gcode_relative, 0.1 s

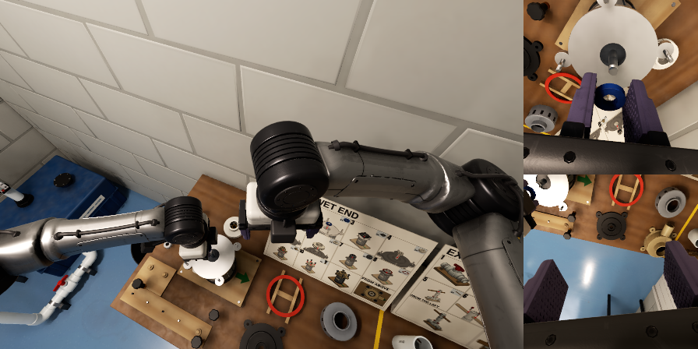R 378 -31 490, 0 0 -100, 0 -100 0, 94. L 413 147 260, 0 0 -100, 100 6 0, 29. Base. Camera 230 -1 876, 54 -1 -84, -2 -100 0

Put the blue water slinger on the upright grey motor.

T2 G91 G1 X1.3 Y-0.8 Z-5.3 A0.0 B0.0 C4.1 S18.6
